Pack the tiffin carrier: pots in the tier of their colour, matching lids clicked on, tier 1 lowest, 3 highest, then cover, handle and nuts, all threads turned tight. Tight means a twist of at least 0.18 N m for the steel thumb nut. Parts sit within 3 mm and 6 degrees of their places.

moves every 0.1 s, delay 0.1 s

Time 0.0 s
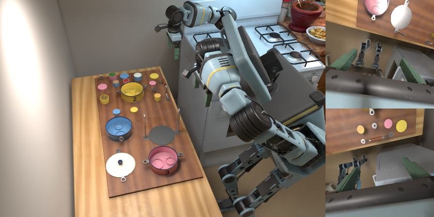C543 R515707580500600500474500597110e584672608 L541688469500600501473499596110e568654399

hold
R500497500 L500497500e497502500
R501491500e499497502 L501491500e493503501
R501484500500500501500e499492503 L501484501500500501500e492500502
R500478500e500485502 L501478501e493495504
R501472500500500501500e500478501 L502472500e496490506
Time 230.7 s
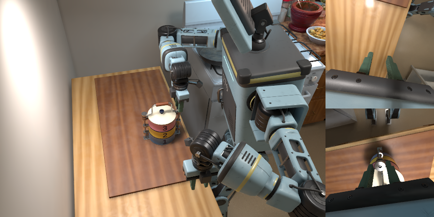C543 R519727491500600500547500411031e507677567 L532710378500600500597500523034e598670341

R500501500500445501500
R500501500500445500500
R500502500500445500500e500497501
R500502500500448500486
R500501500500468500500
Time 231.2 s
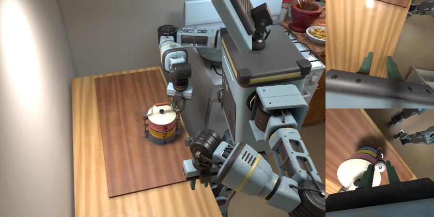C543 R519728491500600500600500499026e507676567 L532710378500600500597500523034e598670341

R499500500500489500500
hold
R499500500500504500500
R499500500500524500500
R499500500500545500500
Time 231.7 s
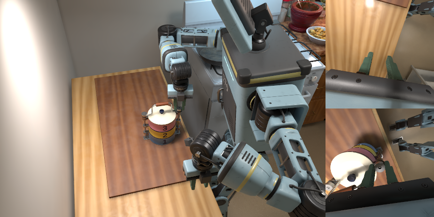C543 R519728491500600500599500489026e507676567 L532710378500600500597500523034e598670341

R499500500500555500500
R499500500500558500500
R499500500500558500500e500500501
R498500500500558500500
R498500500500558500500
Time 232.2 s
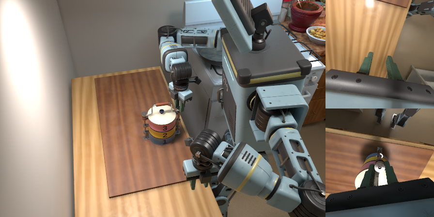C543 R520728491500600500530500405026e507677567 L532710378500600500597500523034e598670341

R498500501500558500500
R499501501500557500500
R499501501500556500490e500500501
R499501501500557499500
R499501501500557499500
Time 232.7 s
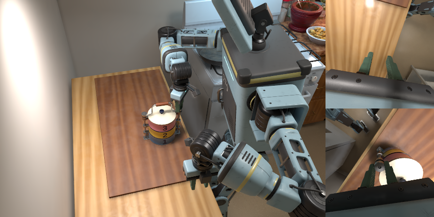C543 R519728491500600500431500428025e507678567 L532710378500600500597500523034e598670341

R499501501500557500500
R499501500500557500500
R499501500500557500500
R499501500500557499500e500501500
R499501500500557499500
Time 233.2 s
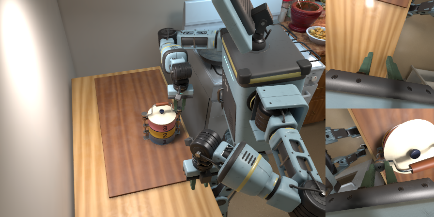C543 R519728491500600500401500516025e507680567 L532710378500600500597500523034e598670341

R499501500500557499500
R499500500500557500500
R499500500500557499500
R499500500500557499500
R499500500500557500500e500502501
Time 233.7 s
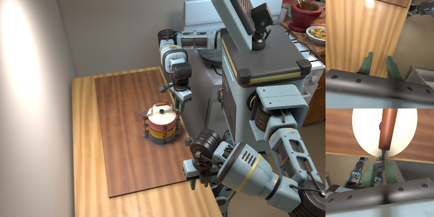C543 R520728491500600500476500597024e507682566 L532710378500600500597500523034e598670341

R499500500500557500500
R498500500500557500500
R498500501500557500500
R499500501500557500500
R499501501500557500500e500502501
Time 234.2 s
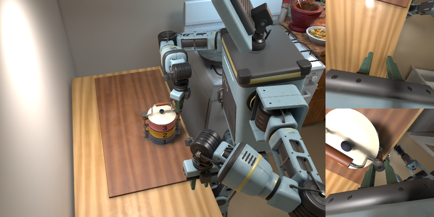C543 R520728491500600500566500575024e508684566 L532710378500600500597500523034e598670341

R499500501500540500500
R499500501500517500500
hold
hold
R499500501500500500510
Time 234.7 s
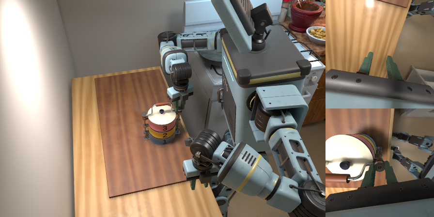C543 R520728491500600500589500546024e507684566 L532710378500600500597500523034e598670341

R499500501500500500507
R499500500499499500500
R500499500500482500500e499486502
R500498500500460500500e498480502
R500497500500447500500
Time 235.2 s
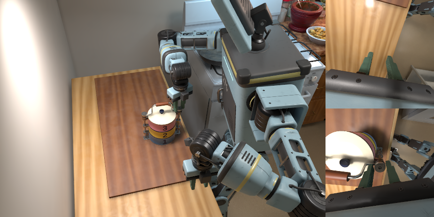C543 R519727491500600500564500577031e507680567 L532710378500600500597500523034e598670341

R500499501500444500500
R500499501500443501500
R500500500500443501500
R500500500500443500500
R500500500500444500500e500495500
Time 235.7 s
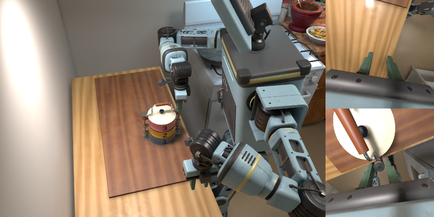C543 R519727491500600500463500593031e507679567 L532710378500600500597500523034e598670341

R500500500500444500500
R500500500500443500500
R500500500500443501500
R500500500500444501500
R500500500500444500500
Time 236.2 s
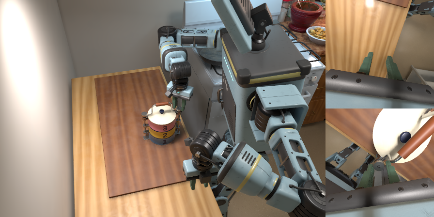C543 R519727491500600500401500513031e507678567 L532710378500600500597500523034e598670341

R500500500500443500500e500496500
R500500500500443501500
R500500500500444501500
R500500500500444500500
R500500500500444500500
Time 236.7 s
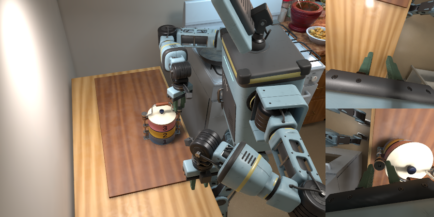C543 R519727491500600500433500426031e507677567 L532710378500600500597500523034e598670341

R500500500500443501500
R500500500500443501500e500496500
R500500500500444500500
R500500500500444500500
R500500500500443500500
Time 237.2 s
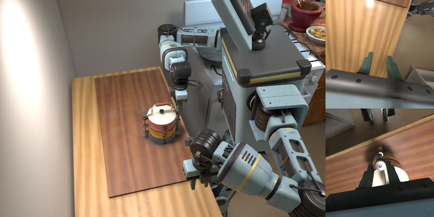C543 R519727491500600500532500405031e507676567 L532710378500600500597500523034e598670341

R500500500500443501500
R500501500500444501500e500497500
R500502500500443500500
R500502500500443500500
R500502500500455500486
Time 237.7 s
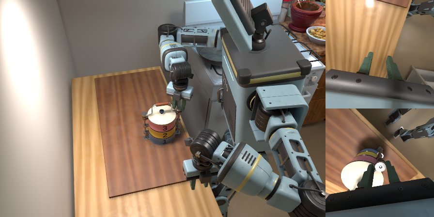C543 R519728491500600500600500491031e507675567 L532710378500600500597500523034e598670341

R500501500500477500500
R500500500
hold
R499500500500511500500
R499500500500533500500
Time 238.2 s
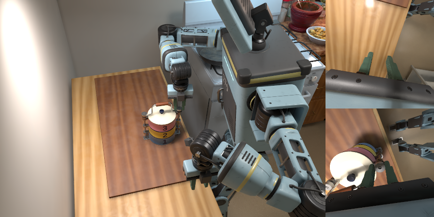C543 R519728491500600500600500498026e507676567 L532710378500600500597500523034e598670341

R499500500500550500500e500499501
R498500500500557500500
R498500500500558500500
R498500500500558500500
R498500501500558500500
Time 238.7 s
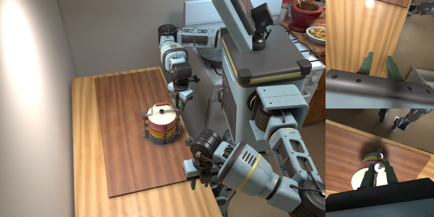C543 R520728491500600500542500409026e507676567 L532710378500600500597500523034e598670341

R498500501500558500500e500499501
R498500501500558500500
R498500501500557500500
R498500501500558500500
R497500501500558500500
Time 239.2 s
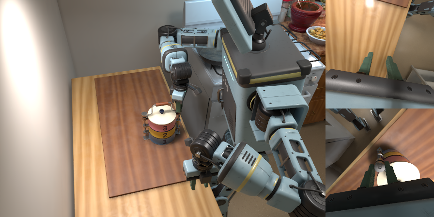C543 R520728491500600500450500413026e507677567 L532710378500600500597500523034e598670341

R498500501500558500500e500500501
R498500501501558500500
R498500501501557500500
R499500500500557500490
R499500500500557500500
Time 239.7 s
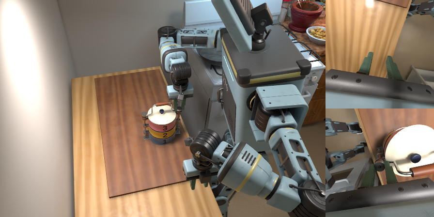C543 R519728491500600500400500502025e507679567 L532710378500600500597500523034e598670341

R498500500500557500500e500500500
R498500500500557500500
R498500500500558500500
R498500500500558500500
R498500500500557500500
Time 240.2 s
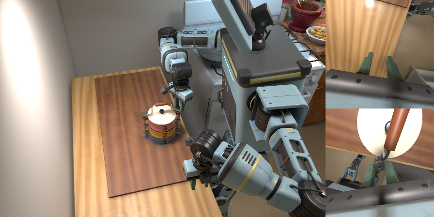C543 R520728491500600500454500589025e507680567 L532710378500600500597500523034e598670341

R498500500500557500500
R498500500500558500500e500501501
R498500500499557500500
R498500501499557500500
R498500501500557500500
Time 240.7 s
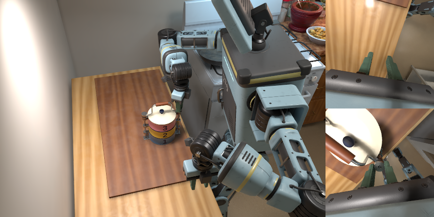C543 R520728491500600500564500577025e507682567 L532710378500600500597500523034e598670341

R498500501500552500500
R498500501500531500500
R498500501500511500500
hold
hold
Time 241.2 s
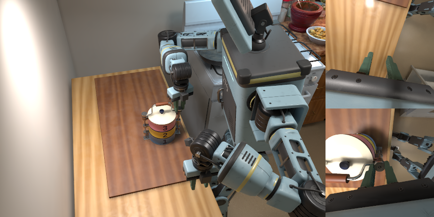C543 R520728491500600500588500547025e507683566 L532710378500600500597500523034e598670341

R498500501500500500510
R498500501500500500507
hold
hold
R500500500500495500500e499496501
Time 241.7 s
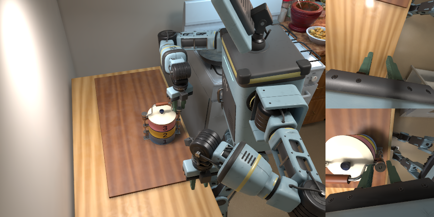C543 R519728491500600500588500547034e507683567 L532710378500600500597500523034e598670341

R500499500500474500500e499494501
R500497501500454500500
R500497501500445501500
R500498500500444501500
R500499500500444500500
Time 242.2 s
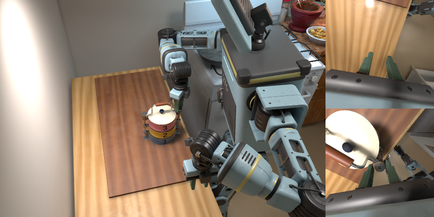C543 R519727491499600500518500598032e507681567 L532710378500600500597500523034e598670341

R500500500500443500500
R500500500500444500500e500495501
R500500500500444500500
R499500500500443501500
R500501501500443501500
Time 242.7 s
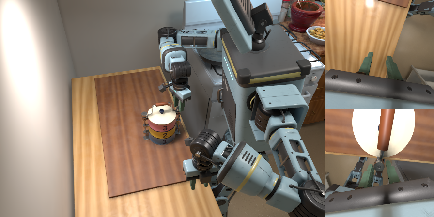C543 R519727491500600499430500571032e507679567 L532710378500600500597500523034e598670341

R500500501500444500500
R500500501501444500500
R500500500500443501500e499495499
R500500500500443501500
R500500500500444500500
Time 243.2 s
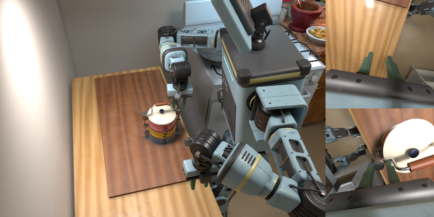C543 R519727491500600500404500473032e507678567 L532710378500600500597500523034e598670341

R500500500500444500500
R500500499500444500500
R500500500500444501500e500496500
R500500500500443501500
R500500500500443500500
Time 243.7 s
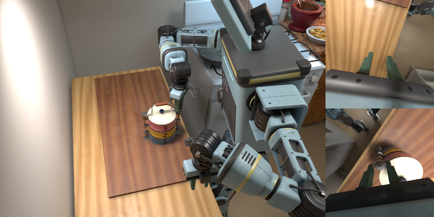C543 R519727491499600500477500403032e507677567 L532710378500600500597500523034e598670341

R500500500500444500500
R500500500500444500500
R500500500500444500500e500496501
R500501500500443500500
R500501500499443501500
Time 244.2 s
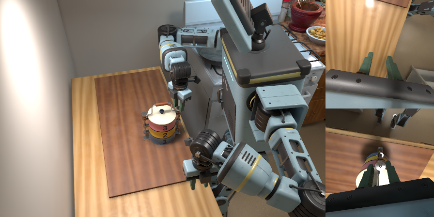C543 R519727491500600500581500442032e507676567 L532710378500600500597500523034e598670341

R500502500499444500500
R500502501500446500493
R500501501500463500500
R500500500500485500500
R498500500500497501493
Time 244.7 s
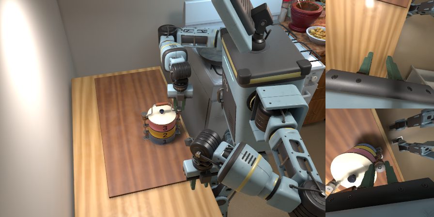C543 R519728491500600500600500503026e507676568 L532710378500600500597500523034e598670341

hold
R498500500500501500493
R498500500500503500504
R498500500500520500500
R498500500500542500500e500498500
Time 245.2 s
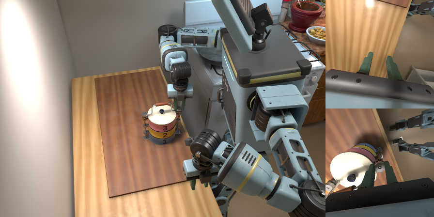C543 R519728491500600500600500492025e507677567 L532710378500600500597500523034e598670341

R498500500500555500500
R498500500500558500500
R497500501500558500500
R497500501500558500500
R497500501500558500500e500500500
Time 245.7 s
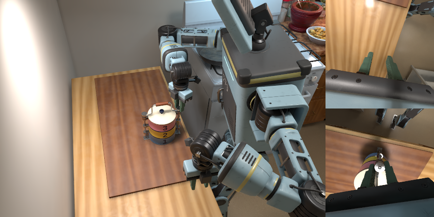C543 R520728491500600499534500406025e507677568 L532710378500600500597500523034e598670341

R497501501501558500500
R497501501500558500500
R497501501500558500500
R497500501500558500500
R497500501500559500500e500500501
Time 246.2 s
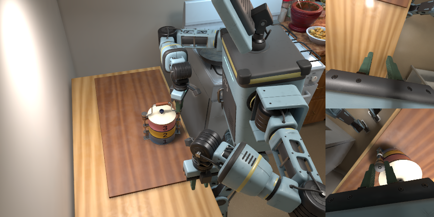C543 R520728491500600499434499425025e507679567 L532710378500600500597500523034e598670341

R497501502501559500500
R497501502501558500500
R497500501500558500500
R497500501500558500500
R498500501500558499500e500500501
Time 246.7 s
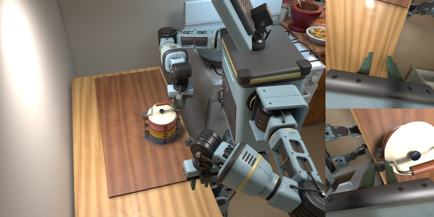C543 R519728491500600500402500521025e507680567 L532710378500600500597500523034e598670341

R498500501500558499500
R498500501500558500500
R498500501500558500500
R498500501500558499500
R499500501500558499500
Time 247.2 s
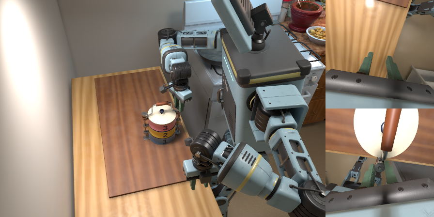C543 R519728491500600500461500592025e507681567 L532710378500600500597500523034e598670341

R499500500500559500500
R499500500500559500500e500500500
R499500500500557500500
R499500500500557499500
R499500500500557499500
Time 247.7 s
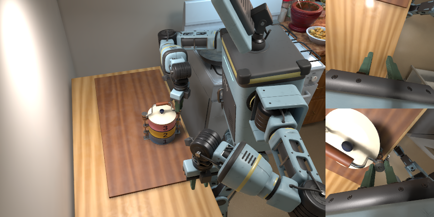C543 R519728492500600500563500578025e507683567 L532710378500600500597500523034e598670341

R499500499500545500500
R498500499500522500500
hold
hold
R498500499500500500510
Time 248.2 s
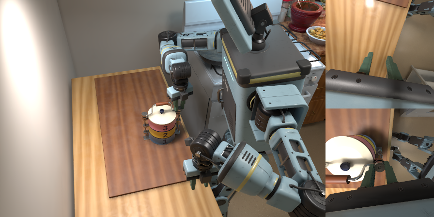C543 R519728492500600500589500547025e508684567 L532710378500600500597500523034e598670341

R498500499500500500507
hold
hold
R501500500500496500500
R501498500500476500500
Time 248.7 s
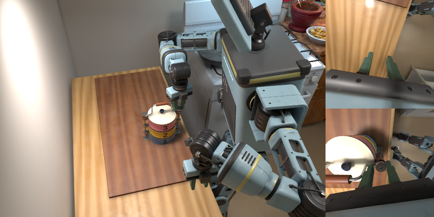C543 R519728491500600500588500548032e508684567 L532710378500600500597500523034e598670341

R500497500500455500500e499482502
R500498500500445501500e498477503
R500499501500444501500
R500501501500444500500
R499499500500444500500
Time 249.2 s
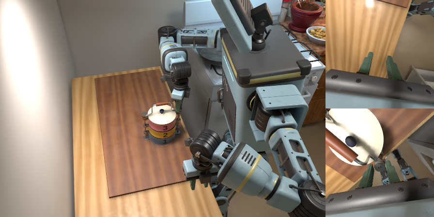C543 R519727492499600500510500599032e507678568 L532710378500600500597500523034e598670341

R500499500500443500500
R500500500500443500500e500496500
R500500500500444500500
R500500500500444501500
R500501500500443501500
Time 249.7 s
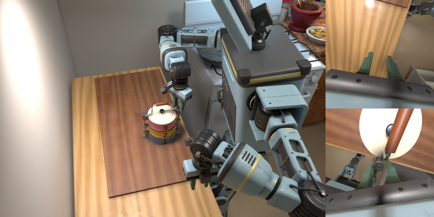C543 R519727491499600500412500547032e507677568 L532710378500600500597500523034e598670341

R500501500500443500500
R500502500500444500500e500497500
R500502500500444501500
R500501500500452501493
R500501500500474500500
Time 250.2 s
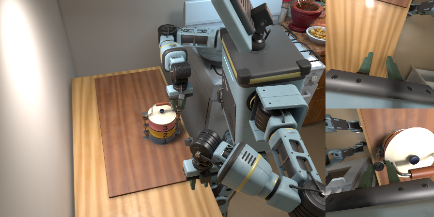C543 R519728491500600500411500455026e507676568 L532710378500600500597500523034e598670341

R500500500500493500493
R498500500500500500493
hold
R498500500500500500493
R498500500500509500504
R498500500500531500500
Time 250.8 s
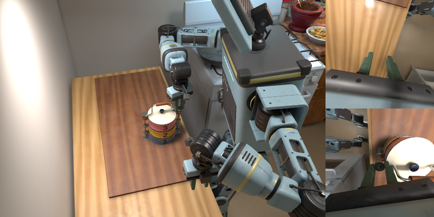C543 R519728491500600500411500454025e507677568 L532710378500600500597500523034e598670341

R498500500500550500500
R498500500500558500500
R498500500500559500500e500499500
R498500500500558500500
R498500500500558499500
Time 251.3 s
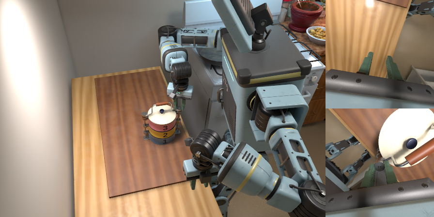C543 R520728491500600500415500552025e507677568 L532710378500600500597500523034e598670341

R497500500500559499500
R497500500500559500500
R497500500500559500500e500500500
R497500500500559500500
R497500501500559500500
